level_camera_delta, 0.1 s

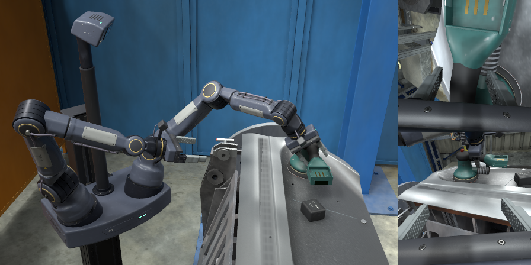R -13 689 1235, 92 24 31, 30 6 -95, 110. L 413 758 1292, 58 81 3, -81 58 8, 66. Camera 1963, 0 45 89, 100 1 0

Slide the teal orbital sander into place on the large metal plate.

R500500500 L500500500500500501500
